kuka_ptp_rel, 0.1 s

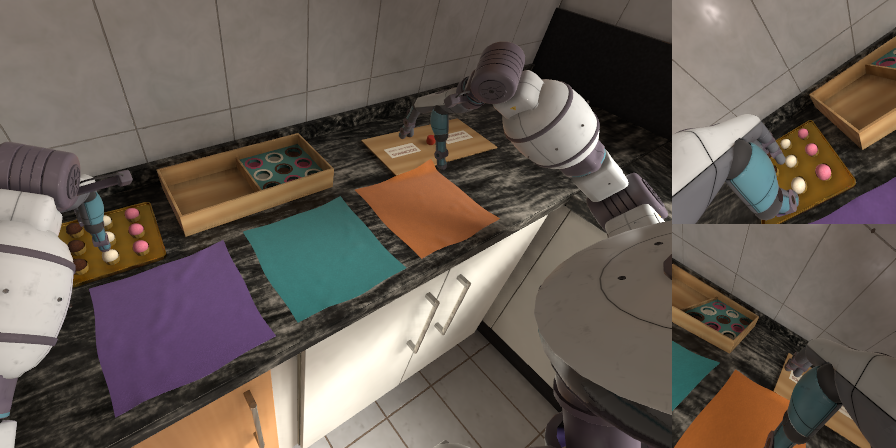R joints 108 52 -44 113 -118 100 -135, 746 -267 171, 0 0 -100, 100 0 0, 119, tips 21 -14 152, 30 130 154, 6 130 155. L joints 103 61 -46 94 62 -82 28, 831 453 99, 0 0 -100, -100 -6 0, 29, tips 22 -24 153, 22 -92 154, 8 -55 93. Torso joints 307. Base. Camera 166 326 662, 61 -38 -70, -47 -88 7

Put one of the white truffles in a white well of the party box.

L: PTP_REL {A1 -0.24, A2 0.08, A3 0.03, A4 -0.08, A5 -0.02, A6 0.27, A7 -0.11}
